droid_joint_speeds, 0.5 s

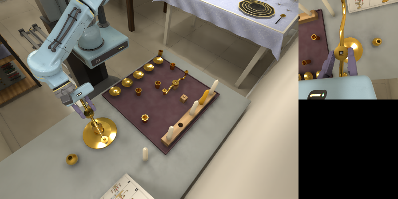R joints 3 50 -61 99 -63 -75 -82, 584 -340 183, 65 0 -76, 1 -100 0, 32. Torso joints 480. Camera 941 -390 684, -39 42 -82, 72 70 2

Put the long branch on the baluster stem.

[0.05, 0.14, 0.12, 0.07, 0.19, 0.05, -0.22, 1.00, 0.000]
